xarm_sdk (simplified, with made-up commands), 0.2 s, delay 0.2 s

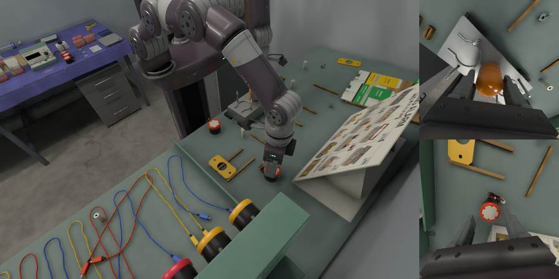R 574 -137 76, 0 1 -100, -45 89 1, 63. L 303 85 85, -3 -1 -100, 56 -83 -1, 61. Base. Camera 764 -455 618, -56 34 -75, 63 76 -13
right.set_servo_cartesian([574.3, -137.0, 75.5, 179.6, 0.2, -153.3])
right.set_gripper_position(570)
left.set_servo_cartesian([302.7, 84.6, 84.8, -179.3, 1.6, 34.0])
left.set_gripper_position(553)
base.move(0.0, 0.0, 0.0)

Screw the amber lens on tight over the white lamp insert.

right.set_servo_cartesian([574.2, -137.0, 75.5, 179.6, 0.1, -153.3])
left.set_servo_cartesian([302.9, 84.2, 84.3, -179.4, 1.2, 84.5])
